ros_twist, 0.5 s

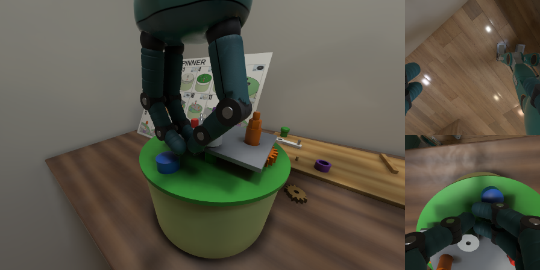R 320 -41 153, 0 1 -100, 78 62 0, 0, tips 0 -6 141, 12 7 143, -12 8 144. L 233 419 302, 1 0 -100, -1 -100 0, 112, tips 0 65 146, 12 -64 147, -12 -64 147. Base. Head -14 24. Camera 197 -22 216, 89 -22 -41, -24 -97 0

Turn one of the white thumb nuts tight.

right_twist: {linear: {x: 0.000, y: 0.002, z: 0.000}, angular: {x: -0.01, y: 0.01, z: -1.78}}
right_gripper: {position: 0.012}
right_thumb: {thumb_x: 0.000, thumb_y: -0.018, thumb_z: 0.011}
right_index: {index_x: 0.000, index_y: 0.013, index_z: 0.008}
right_middle: {middle_x: 0.000, middle_y: 0.023, middle_z: 0.009}
left_twist: {linear: {x: 0.000, y: 0.000, z: 0.000}, angular: {x: 0.00, y: 0.00, z: 0.00}}
left_gripper: {position: 0.112}
left_thumb: {thumb_x: 0.000, thumb_y: 0.000, thumb_z: 0.000}
left_index: {index_x: 0.000, index_y: 0.000, index_z: 0.000}
left_middle: {middle_x: 0.000, middle_y: 0.000, middle_z: 0.000}
cmd_vel: {linear: {x: 0.000, y: 0.000}, angular: {z: 0.000}}
head: {pan: 0.00, tilt: 0.00}
